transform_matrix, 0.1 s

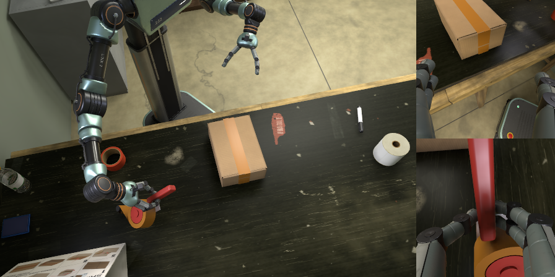R 535 -557 156, 37 50 -79, 80 -59 0, 15, tips 0 -16 145, 12 16 147, -12 16 147. L 410 99 198, 33 -76 -57, -92 -40 1, 126, tips 0 75 146, 12 -74 147, -12 -74 147. Base. Camera 986 -661 1318, -35 32 -88, 74 67 -5
right matrix: 0.467 0.804 0.368 0.535 0.634 -0.594 0.495 -0.557 0.617 0.002 -0.787 0.156; gripper: 0.015; thumb: 0.000 -0.016 0.145; index: 0.012 0.016 0.147; middle: -0.012 0.016 0.147
left matrix: 0.235 -0.916 0.325 0.410 -0.516 -0.401 -0.757 0.099 0.823 0.010 -0.567 0.198; gripper: 0.126; thumb: 0.000 0.075 0.146; index: 0.012 -0.074 0.147; middle: -0.012 -0.074 0.147
base: 0.000 0.000 0.000

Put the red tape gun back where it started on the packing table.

right matrix: 0.518 0.805 0.290 0.546 0.710 -0.593 0.379 -0.542 0.477 0.010 -0.879 0.130; gripper: 0.001; thumb: 0.000 0.010 0.132; index: 0.012 -0.006 0.137; middle: -0.012 -0.009 0.134
left matrix: 0.235 -0.916 0.325 0.410 -0.516 -0.401 -0.757 0.099 0.824 0.011 -0.567 0.198; index: 0.012 -0.073 0.147
